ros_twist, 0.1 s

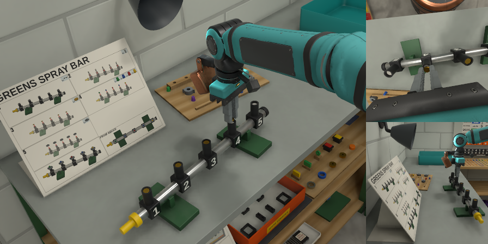R 582 -24 129, 0 0 -100, -35 94 0, 15. Base. Camera -133 446 782, 72 -33 -61, -49 -87 -10

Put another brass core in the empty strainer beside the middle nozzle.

twist: {linear: {x: 0.000, y: -0.002, z: -0.015}, angular: {x: 0.00, y: 0.00, z: 0.00}}
gripper: {position: 0.013}
cmd_vel: {linear: {x: 0.000, y: 0.000}, angular: {z: 0.00}}
